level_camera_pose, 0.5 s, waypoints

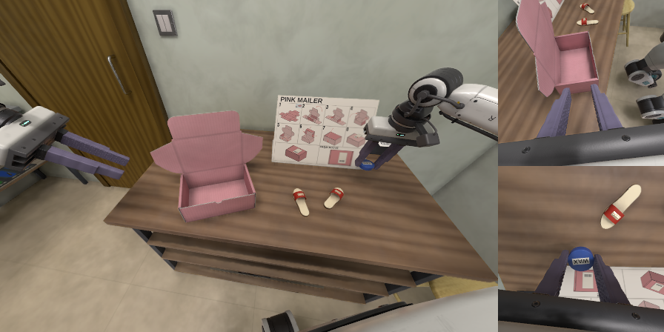R 390 366 406, 6 98 21, -96 0 27, 44. L -308 269 287, 69 71 16, 23 0 -97, 36. Base. Head -14 43. Camera 1167, 0 68 73, 100 0 0
R598591352506598521404500527044 L423567322569571516523500403036 B500500500 E500500

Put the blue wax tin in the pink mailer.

R549592344502598521400500508042 E501500
